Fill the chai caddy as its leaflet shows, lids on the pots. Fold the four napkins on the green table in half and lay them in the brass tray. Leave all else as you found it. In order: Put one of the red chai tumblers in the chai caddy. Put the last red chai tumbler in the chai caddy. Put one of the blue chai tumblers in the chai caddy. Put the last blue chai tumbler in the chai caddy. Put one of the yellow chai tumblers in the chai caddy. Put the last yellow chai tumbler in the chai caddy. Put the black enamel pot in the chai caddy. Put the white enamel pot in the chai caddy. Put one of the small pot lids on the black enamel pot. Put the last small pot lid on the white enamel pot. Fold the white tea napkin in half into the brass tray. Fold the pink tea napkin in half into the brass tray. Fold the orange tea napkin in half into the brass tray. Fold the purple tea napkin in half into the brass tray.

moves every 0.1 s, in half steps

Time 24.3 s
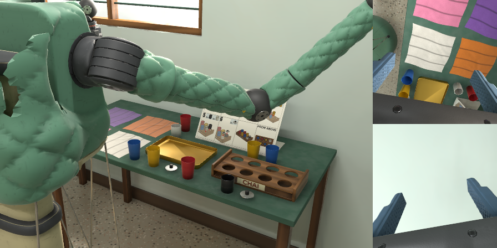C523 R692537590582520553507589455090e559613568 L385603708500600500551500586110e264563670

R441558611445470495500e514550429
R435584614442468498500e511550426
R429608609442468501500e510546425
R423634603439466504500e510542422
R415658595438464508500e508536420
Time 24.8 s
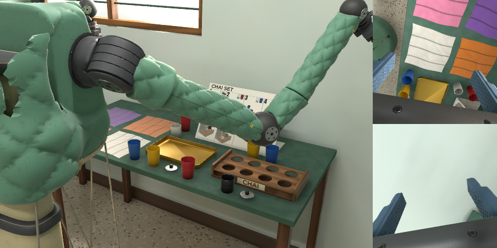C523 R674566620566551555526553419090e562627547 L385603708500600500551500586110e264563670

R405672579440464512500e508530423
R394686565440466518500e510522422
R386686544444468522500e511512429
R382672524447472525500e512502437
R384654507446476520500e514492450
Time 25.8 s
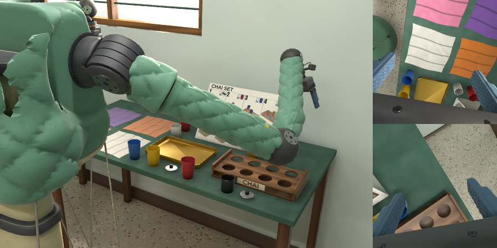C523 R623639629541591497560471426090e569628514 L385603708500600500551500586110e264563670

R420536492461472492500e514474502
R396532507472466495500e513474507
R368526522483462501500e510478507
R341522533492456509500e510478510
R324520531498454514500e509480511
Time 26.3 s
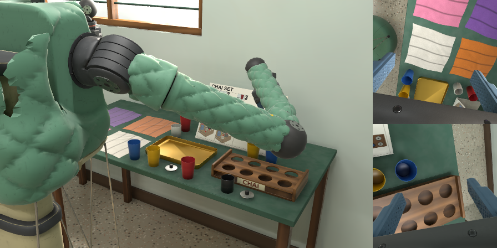C523 R590648633544590495581458458090e573620511 L385603708500600500551500586110e264563670

R324520519501456520500e506484511
R325518507501458523500e506484511
R333518492500462524500e506486511
R336518479498466523500e505488510
R352516469497470521500e503492508
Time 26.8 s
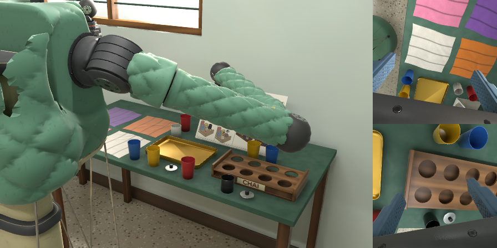C523 R545654631527596506596474490090e575615511 L385603708500600500551500586110e264563670

R361514459495470523500e503492506
R377512454495474523500e503492506
R389508452495478520500e503492506
R400506451495480517500e502494507
R412504451494482516500e502494507
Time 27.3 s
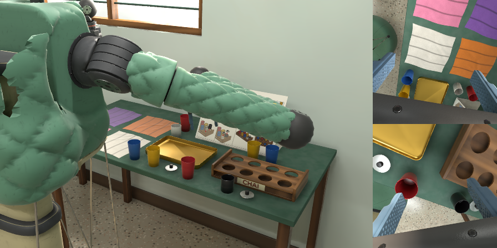C523 R515658619510599504599490513090e577611510 L385603708500600500551500586110e264563670

R425502455494486516500e500494508
R438500461493488513500e502498507
R452498469496490510500e499500507
R465498476499494507500e500500506
R477498481499496504500e500500506
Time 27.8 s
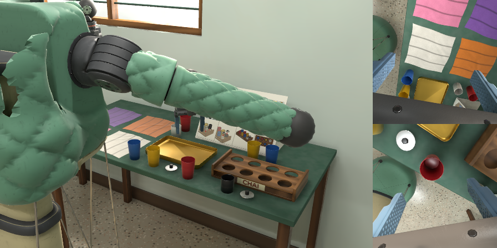C523 R502659610501600501598499522090e577610509 L385603708500600500551500586110e264563670

R488496489
hold
R500498497499500501500
hold
hold
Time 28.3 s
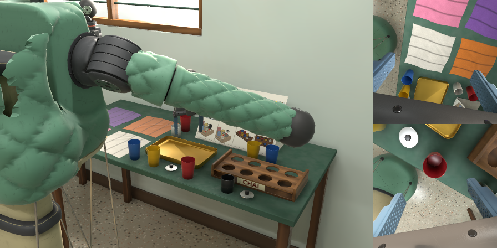C523 R501659609500600499597500523090e577610510 L385603708500600500551500586110e264563670

R500514497
R500534497
R500560500
R500580500501500501500
R500592497
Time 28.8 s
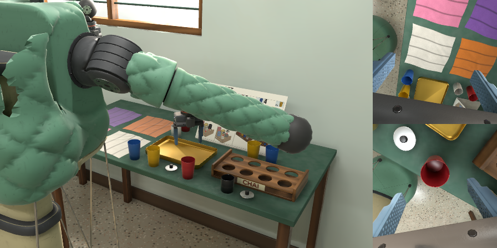C523 R501673610500600500597500523090e576614508 L385603708500600500551500586110e264563670

R500596497
R499596499
R499586499
R500566497e489522506
R500544497
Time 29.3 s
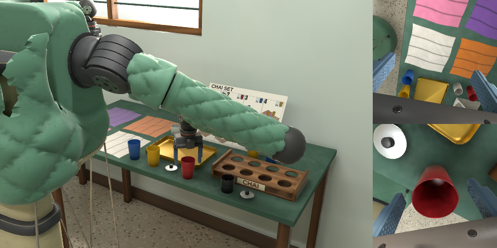C523 R501696610500600500597500523090e572623507 L385603708500600500551500586110e264563670

R500522497
R500506497
hold
hold
R500498500500500500495
hold
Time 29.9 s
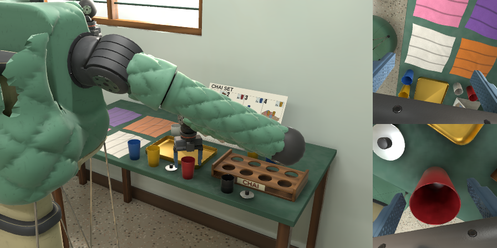C523 R501698610500600500597500523090e571624507 L385603708500600500551500586110e264563670

R500498497
R500498497501500499495
hold
R500496497501500501495
hold
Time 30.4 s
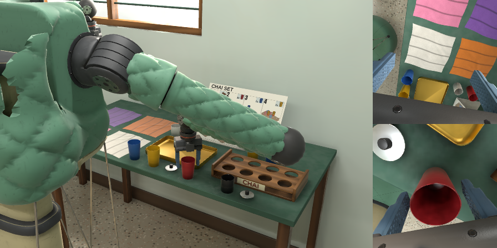C523 R501697610500600501597500523075e572624506 L385603708500600500551500586110e264563670

R500498497500500500495
hold
R501498499500500500495
hold
R500498497500500500495
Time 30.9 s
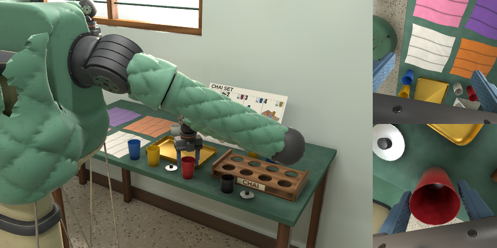C523 R501697610500600500597500523065e572624506 L385603708500600500551500586110e264563670

hold
R500498497500500500495
hold
R501498499500500500495
hold
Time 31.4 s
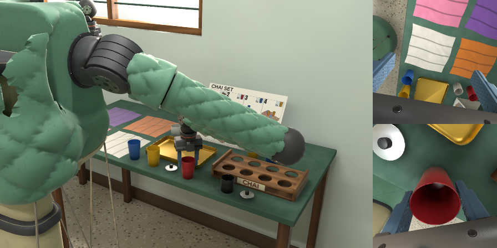C523 R501698610500600500597500523059e572624506 L385603708500600500551500586110e264563670

hold
hold
R499482499
R499464499
R500442497
R501426496
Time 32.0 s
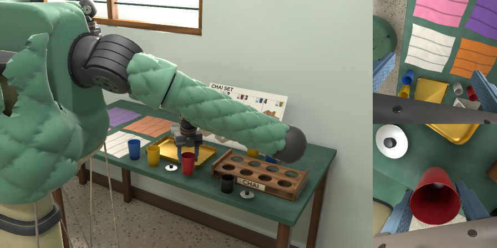C523 R501691610500600500597500523059e573621507 L385603708500600500551500586110e264563670

R506414497
R513414498
R538436500
R568460503
R586482504
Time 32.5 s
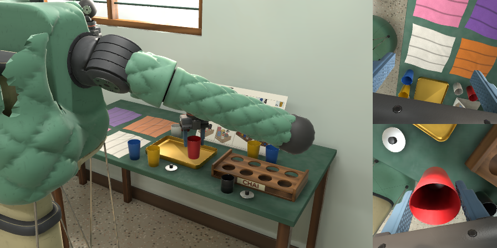C523 R509673610500600500597500523059e577612503 L385603708500600500551500586110e264563670

R591494505e512466475
R594498505
R589498504
R586500504
R585504505
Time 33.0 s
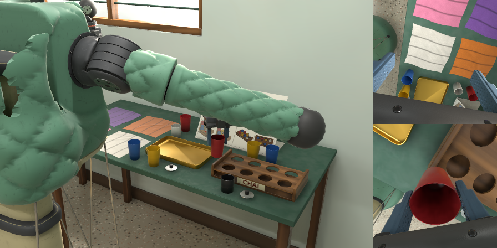C523 R533673612499600500597501523059e579603495 L385603708500600500551500586110e264563670

R568524503
R548546501
R523550499
R506540500
R499518499
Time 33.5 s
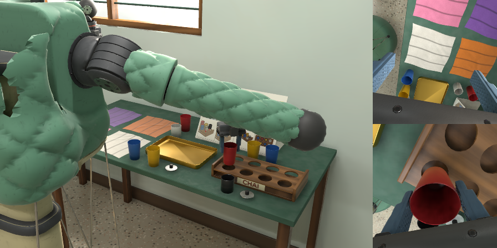C523 R545683613499600500597501523059e579605493 L385603708500600500551500586110e264563670

R497504497501500499500
hold
hold
hold
hold
R500498500
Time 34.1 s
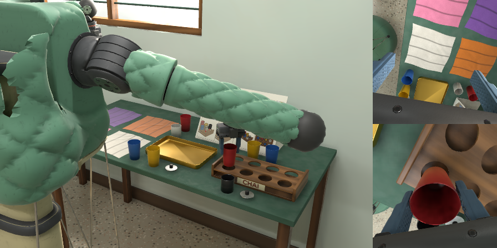C523 R544684613500600501597500523059e579605493 L385603708500600500551500586110e264563670

hold
hold
R499496499
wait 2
R499502499
R499508499
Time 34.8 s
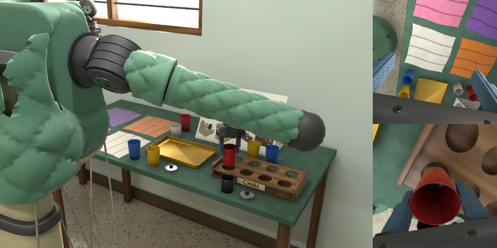C523 R544684613500600501597500523059e579605493 L385603708500600500551500586110e264563670

R499516499
R499522499
R499526499
R499526499
R499526499500500500500e496514519
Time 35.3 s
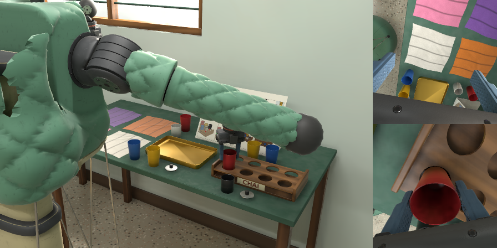C523 R544691613500600500597500523059e578608494 L385603708500600500551500586110e264563670

R497526497e496512519
R499518499
R499510499
R499504499
hold
hold
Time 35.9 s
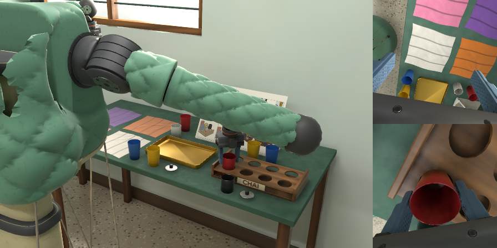C523 R544695613500600500597500523059e577609495 L385603708500600500551500586110e264563670

hold
R500500497500500500525
hold
hold
hold
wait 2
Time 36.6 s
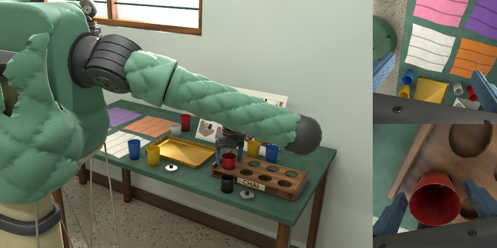C523 R544695613500600500597500523084e577609495 L385603708500600500551500586110e264563670

R499498499
hold
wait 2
R499480499
R499460499
R500436497
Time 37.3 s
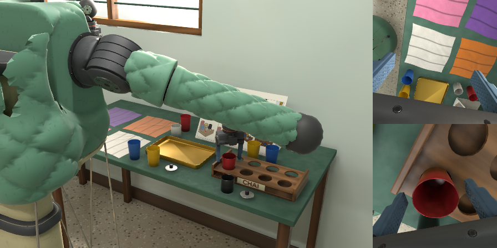C523 R544690613500600500597500523084e578608494 L385603708500600500551500586110e264563670

R499418501
R491408513
R480414528
R464442551497496500500
R450470571497492500500
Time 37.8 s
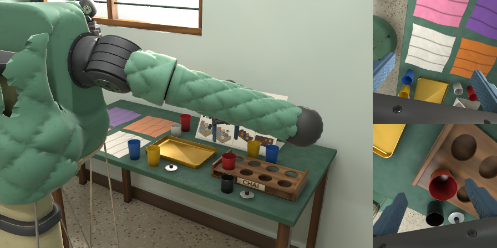C523 R539671622500600500597500525084e579605500 L385603708500600500551500586110e264563670

R445488580500492500500e487536602
R445494580500492500500e483532604
R444496581500492500500
R444494581500492500500
R444494581501492499500
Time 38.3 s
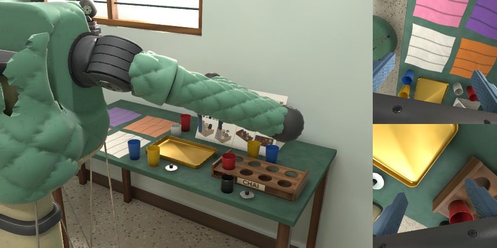C523 R524670644500600499595500532084e574613525 L385603708500600500551500586110e264563670

R445494580501492499500
R444496581501492501500
R445496580501492501500
R446494578500492500500e460512599
R445494580501492499500e456508601
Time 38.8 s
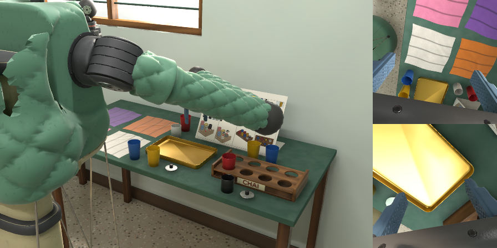C523 R509670666500600499592501539084e565618550 L385603708500600500551500586110e264563670

R446494581501492499500e453506598
R449496581501492501500
R455496584501492501500
R461500586501490499500
R468504590501490499500
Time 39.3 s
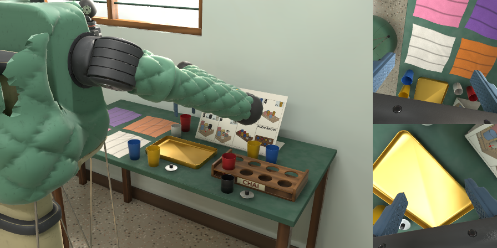C523 R496670690500600499588500547084e552619574 L385603708500600500551500586110e264563670

R478506591
R487510594501494501500
R496510592503494500500
R506514593503494500500e432482582
R513516591501494499500
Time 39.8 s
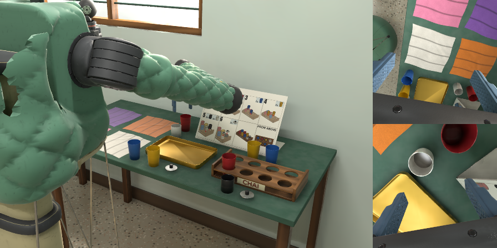C523 R494674716500600499586501551084e537616594 L385603708500600500551500586110e264563670

R519514588501494499500
R519516580
R517512562503496500500
R513506539
R509502517
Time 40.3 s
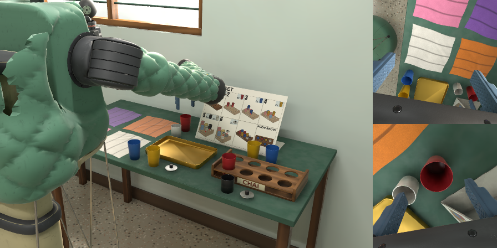C523 R498678733500600499584501554084e522612608 L384603708500600500551500586110e264563670

hold
hold
R500496497
R499500499
R500508500
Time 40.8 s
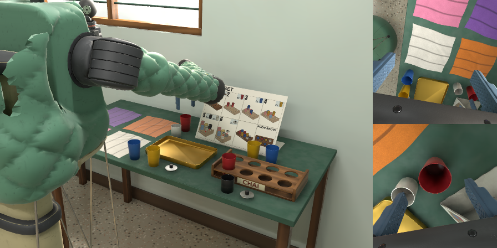C523 R498678734500600499584500554084e522612609 L385603708500600500551500586110e264563670

R501522499
R501540496
R501554496
R500558497e457514517
R501556499503498500500
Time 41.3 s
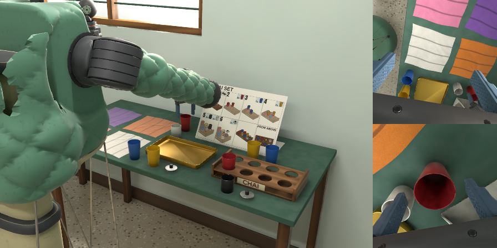C523 R498691734500600499584500555084e518616609 L385603708500600500551500586110e264563670

R501544499
R498532496
R498514496
hold
hold
hold
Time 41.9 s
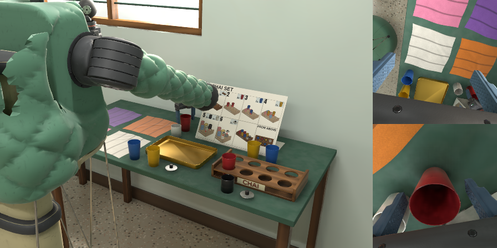C523 R498698734500600500583500555084e516619609 L385603708500600500551500586110e264563670

R500496497500500500495
hold
R500496497500500500495
hold
R501496496500500500495
